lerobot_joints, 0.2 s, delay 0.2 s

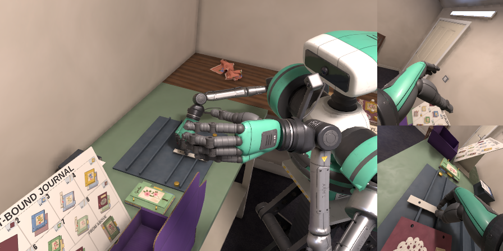R joints -42 53 36 108 94 -62 -61, 317 -432 39, 1 0 -100, 69 73 0, 0, tips 15 41 124, 16 58 126, 7 44 65, -10 41 58, -21 40 52. L joints 59 30 -7 131 24 -84 99, 500 179 610, 73 -67 -11, -68 -70 -22, 96, tips 15 12 123, 21 -106 124, 4 -106 125, -13 -107 122, -28 -104 102. Torso joints 292. Base. Camera 708 705 979, -27 -79 -56, -96 28 6
{"right_j1.pos": -41.8, "right_j2.pos": 53.4, "right_j3.pos": 36.0, "right_j4.pos": 108.4, "right_j5.pos": 93.6, "right_j6.pos": -61.8, "right_j7.pos": -61.1, "right_grip.pos": 0, "right_thumb_x.pos": 15.1, "right_thumb_y.pos": 40.7, "right_thumb_z.pos": 124.1, "right_index_x.pos": 15.8, "right_index_y.pos": 58.2, "right_index_z.pos": 125.6, "right_middle_x.pos": 6.5, "right_middle_y.pos": 44.2, "right_middle_z.pos": 65.4, "right_ring_x.pos": -9.5, "right_ring_y.pos": 40.9, "right_ring_z.pos": 57.5, "right_little_x.pos": -21.2, "right_little_y.pos": 39.8, "right_little_z.pos": 52.4, "left_j1.pos": 58.9, "left_j2.pos": 29.6, "left_j3.pos": -6.7, "left_j4.pos": 130.9, "left_j5.pos": 24.4, "left_j6.pos": -84.4, "left_j7.pos": 99.4, "left_grip.pos": 100, "left_thumb_x.pos": 15.1, "left_thumb_y.pos": 12.0, "left_thumb_z.pos": 123.1, "left_index_x.pos": 21.1, "left_index_y.pos": -105.6, "left_index_z.pos": 124.2, "left_middle_x.pos": 4.0, "left_middle_y.pos": -106.2, "left_middle_z.pos": 125.3, "left_ring_x.pos": -12.6, "left_ring_y.pos": -106.9, "left_ring_z.pos": 121.5, "left_little_x.pos": -28.1, "left_little_y.pos": -104.4, "left_little_z.pos": 102.2, "t1.pos": 292.1, "forward.pos": 0.0, "left.pos": 0.0, "turn_left.pos": 0.0}

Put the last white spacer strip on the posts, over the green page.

{"right_j1.pos": -44.3, "right_j2.pos": 51.9, "right_j3.pos": 41.5, "right_j4.pos": 116.7, "right_j5.pos": 90.1, "right_j6.pos": -59.3, "right_j7.pos": -57.4, "right_grip.pos": 0, "right_thumb_x.pos": 16.6, "right_thumb_y.pos": 51.7, "right_thumb_z.pos": 120.1, "right_index_x.pos": 17.7, "right_index_y.pos": 47.1, "right_index_z.pos": 121.6, "right_middle_x.pos": 6.6, "right_middle_y.pos": 45.2, "right_middle_z.pos": 62.4, "right_ring_x.pos": -10.5, "right_ring_y.pos": 41.9, "right_ring_z.pos": 56.5, "right_little_x.pos": -21.5, "right_little_y.pos": 41.7, "right_little_z.pos": 50.7, "left_j1.pos": 58.7, "left_j2.pos": 29.6, "left_j3.pos": -6.6, "left_j4.pos": 131.0, "left_j5.pos": 24.4, "left_j6.pos": -84.2, "left_j7.pos": 99.4, "left_grip.pos": 100, "left_thumb_x.pos": 15.0, "left_thumb_y.pos": 12.0, "left_thumb_z.pos": 123.1, "left_index_x.pos": 21.1, "left_index_y.pos": -105.6, "left_index_z.pos": 124.2, "left_middle_x.pos": 4.0, "left_middle_y.pos": -106.2, "left_middle_z.pos": 125.3, "left_ring_x.pos": -12.6, "left_ring_y.pos": -106.9, "left_ring_z.pos": 121.5, "left_little_x.pos": -28.1, "left_little_y.pos": -104.4, "left_little_z.pos": 102.2, "t1.pos": 292.9, "forward.pos": 0.0, "left.pos": 0.0, "turn_left.pos": 0.0}
